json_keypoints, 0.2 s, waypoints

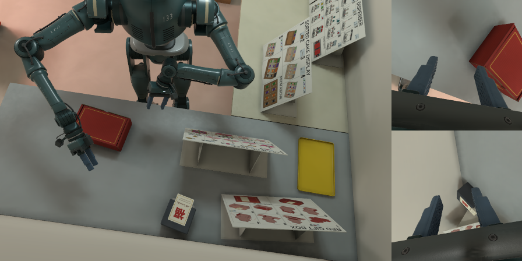R 656 -238 177, 76 43 -50, -56 4 -82, 44. L 385 6 158, 40 -30 -87, 16 -91 39, 56. Base. Camera 932 80 1313, -35 8 -93, 3 100 8
{"right": {"points": [565.3, -289.6, 237.0, 674.1, -239.6, 203.8, 637.7, -237.2, 150.7]}, "left": {"points": [336.8, 41.9, 261.9, 390.6, -28.8, 172.8, 378.6, 40.0, 143.2]}, "base": [0.0, 0.0, 0.000]}

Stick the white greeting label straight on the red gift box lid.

{"right": {"points": [565.8, -289.1, 236.9, 674.7, -239.2, 203.6, 638.2, -236.9, 150.5]}, "left": {"points": [337.3, 42.6, 261.6, 391.0, -28.3, 172.6, 379.0, 40.5, 142.9]}, "base": [3.6, 28.7, 0.027]}
